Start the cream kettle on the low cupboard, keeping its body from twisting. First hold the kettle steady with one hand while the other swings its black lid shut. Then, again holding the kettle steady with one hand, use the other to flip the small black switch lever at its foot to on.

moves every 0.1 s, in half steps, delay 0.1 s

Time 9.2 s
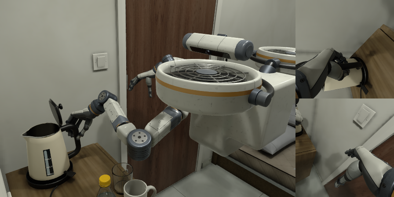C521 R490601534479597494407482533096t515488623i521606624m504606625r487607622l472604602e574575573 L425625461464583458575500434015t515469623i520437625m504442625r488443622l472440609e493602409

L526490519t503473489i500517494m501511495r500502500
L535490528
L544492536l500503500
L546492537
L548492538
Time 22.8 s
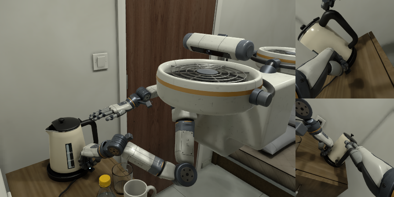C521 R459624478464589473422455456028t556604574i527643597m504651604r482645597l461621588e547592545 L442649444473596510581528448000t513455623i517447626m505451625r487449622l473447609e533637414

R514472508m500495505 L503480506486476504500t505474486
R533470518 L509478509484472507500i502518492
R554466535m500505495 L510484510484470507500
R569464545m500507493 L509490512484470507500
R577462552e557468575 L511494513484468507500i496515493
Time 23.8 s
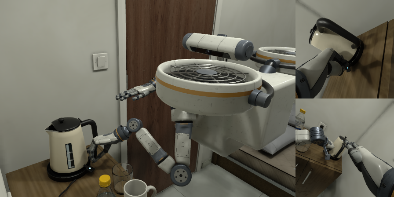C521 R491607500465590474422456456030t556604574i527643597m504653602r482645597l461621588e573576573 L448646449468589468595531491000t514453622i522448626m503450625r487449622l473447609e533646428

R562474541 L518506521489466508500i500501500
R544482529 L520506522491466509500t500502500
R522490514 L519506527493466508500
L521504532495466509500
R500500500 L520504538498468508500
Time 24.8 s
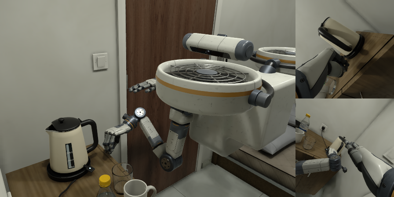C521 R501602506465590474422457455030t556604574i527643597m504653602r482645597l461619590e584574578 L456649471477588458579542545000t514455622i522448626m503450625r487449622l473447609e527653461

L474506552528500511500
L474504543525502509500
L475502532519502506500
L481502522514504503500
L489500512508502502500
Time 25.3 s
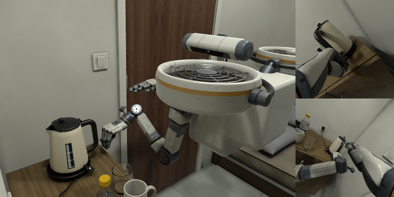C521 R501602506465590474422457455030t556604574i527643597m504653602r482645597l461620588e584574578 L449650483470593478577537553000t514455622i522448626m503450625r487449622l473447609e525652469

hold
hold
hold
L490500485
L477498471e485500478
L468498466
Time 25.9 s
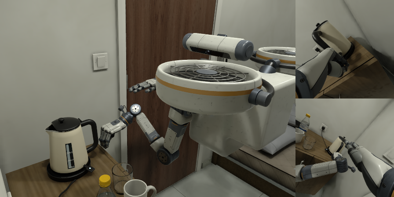C521 R501602506465590474422457455030t556604574i527643597m504653602r482645597l461621588e584574578 L446650480470593479576537553000t514456622i522448626m503451625r487449622l473447609e524652467

L463500468
L468500475
L476500482
L485500490
Li499501499
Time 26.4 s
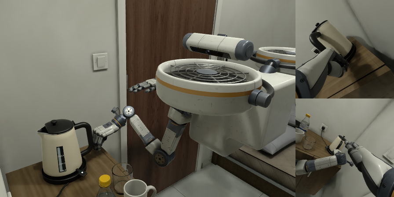C521 R501602506465590474422457455030t556604574i527643597m504653602r482645597l461621588e584574578 L440650475469593478576538553000t514456622i522448626m503451625r488450622l473447609e520652465

hold
Lr500499500
L497500498
L488500493m500498501
L476500489
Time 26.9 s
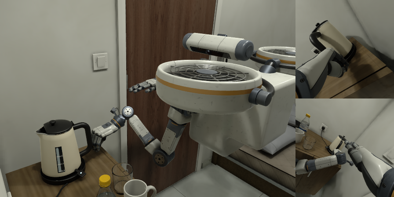C521 R501602506465590474422457455030t556604574i527643597m504653602r482645597l461621588e584574578 L439650474469593478576538553000t514456622i522448626m503451625r488451621l473447609e519651464

L465500485e471494482
L458500481e466492479
L459502479
L469502485
L490500497
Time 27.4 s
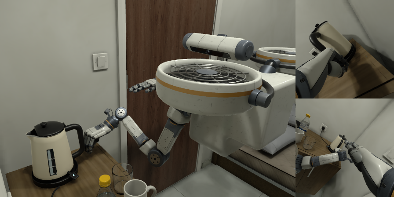C521 R501602506465590474422457455030t556604574i527643597m504653602r482645597l461621588e584574578 L430649470469593478576538553000t514456622i522448626m503450625r488451621l473447609e513650462

L512500511
L535500531i500501500e513504501
L553502545e520506504
L557500550e525508516
Rl500499500 L555500549e526508524
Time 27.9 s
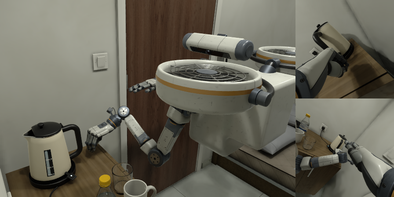C521 R501602506465590474422457455030t556604574i527643597m504653602r482645597l461621588e584574578 L438650477469593478576538553000t514456622i522448626m503449626r488449622l473447609e517651464

L544500540m500501499
L530500528
Rl499504495 L516500516i500502499m500501500
hold
hold
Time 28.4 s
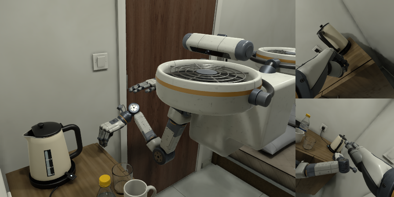C521 R501602506465590474422457455030t556604574i527643597m504653602r482645597l461619590e584574578 L447650485469593478576538553000t513456622i522448626m503450625r488449622l473447609e520651467

hold
hold
hold
hold
hold
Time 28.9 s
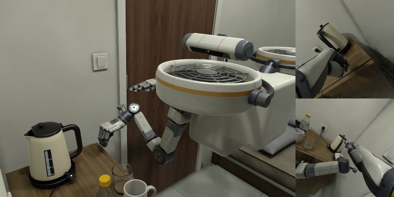C521 R501602506465590474422457455030t556604574i527643597m504653602r482645597l461620588e584574578 L447650485470593478576537553000t513456622i522448625m503450626r488449622l473447609e520651467

hold
Lt501500500m501501499
hold
hold
hold
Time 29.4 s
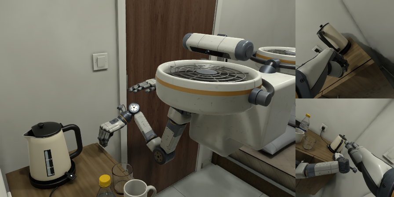C521 R501602506465590474422457455030t556604574i527643597m504653602r482645597l461621588e584574578 L447650485470593478576537553000t514456622i522448625m504450625r488449622l473447609e520651467

hold
hold
hold
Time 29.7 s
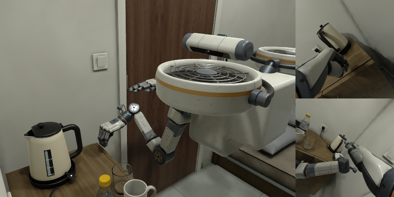C521 R501602506465590474422457455030t556604574i527643597m504653602r482645597l461621588e584574578 L447650485470593478576537553000t514456622i522448625m504450625r488449622l473447609e520651467

hold
hold
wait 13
Rl500499500
done
